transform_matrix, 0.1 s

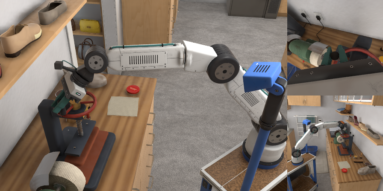R 618 743 362, 17 69 -70, 97 -24 0, 21. Camera -213 963 1024, 65 -46 -61, -58 -81 0
matrix: 0.169 0.970 0.173 0.618 0.678 -0.242 0.694 0.743 0.715 0.000 -0.699 0.362; gripper: 0.021

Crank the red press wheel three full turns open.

matrix: 0.175 0.968 0.178 0.585 0.678 -0.250 0.692 0.697 0.714 -0.001 -0.700 0.362; gripper: 0.019
